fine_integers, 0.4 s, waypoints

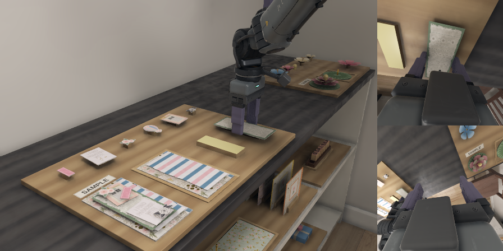R 450 -196 1066, 0 0 -100, 0 -100 0, 94. L 248 106 837, 0 0 -100, 34 -94 0, 65. Base. Camera -410 716 1224, 76 -51 -40, -55 -83 1
45041,-19552,106551,-31414,-2,2,9400,24816,10636,83725,-30925,-5473,27,6546,0,0,0

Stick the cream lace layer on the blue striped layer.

45050,-19578,106561,-31416,-1,1,9400,24624,11318,85340,-30940,-5471,6,6138,-17,5,0
